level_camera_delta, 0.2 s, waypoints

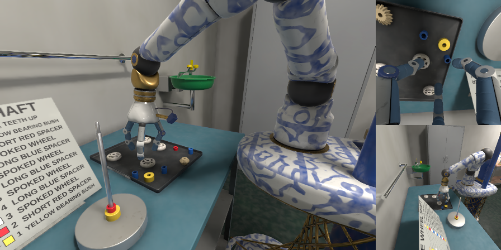R -133 247 474, -10 99 -4, -79 -10 -60, 60, tips 0 -38 147, 33 19 147, -33 19 147. Base. Camera 338, 0 34 94, 100 -1 0

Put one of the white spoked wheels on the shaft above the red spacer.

R498524537504504489501t500500499i500500500m500500500 B500500500
